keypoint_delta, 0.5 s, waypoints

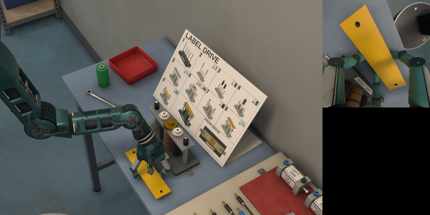R -28 1246 861, 0 100 0, -88 0 48, 67, tips 0 -39 151, 42 24 153, -33 19 151. Base. Camera 1263, 0 74 68, 100 -1 0

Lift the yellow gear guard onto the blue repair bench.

R500502500488500507513500493t500498500i490494499m501500500 B500500500
